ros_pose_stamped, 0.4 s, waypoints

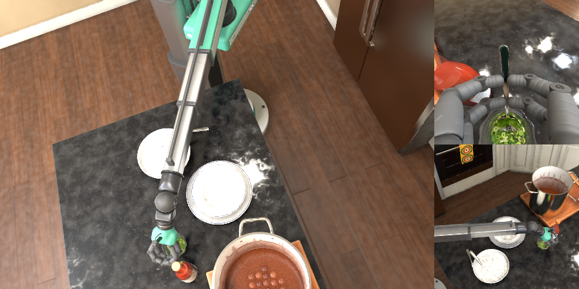R 372 -1086 101, 19 -71 -67, -97 -23 -3, 4, tips 18 -11 130, 18 9 130, -18 8 130, -18 -9 131. Camera 840 -1079 1526, -32 31 -90, 88 46 -15
pose: {position: {x: 0.3725, y: -1.0862, z: 0.1008}, orientation: {x: 0.714, y: -0.572, z: 0.324, w: 0.241}}
gripper: {position: 0.0036}
thumb: {thumb_x: 0.0184, thumb_y: -0.0108, thumb_z: 0.1303}
index: {index_x: 0.0184, index_y: 0.0087, index_z: 0.1304}
middle: {middle_x: -0.0184, middle_y: 0.0083, middle_z: 0.1303}
ring: {ring_x: -0.0184, ring_y: -0.0089, ring_z: 0.1306}

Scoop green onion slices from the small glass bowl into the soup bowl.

pose: {position: {x: 0.3689, y: -1.0674, z: 0.1005}, orientation: {x: 0.715, y: -0.572, z: 0.322, w: 0.240}}
gripper: {position: 0.0000}
thumb: {thumb_x: 0.0184, thumb_y: -0.0090, thumb_z: 0.1291}
index: {index_x: 0.0184, index_y: 0.0045, index_z: 0.1282}
middle: {middle_x: -0.0184, middle_y: 0.0045, middle_z: 0.1278}
ring: {ring_x: -0.0184, ring_y: -0.0041, ring_z: 0.1282}
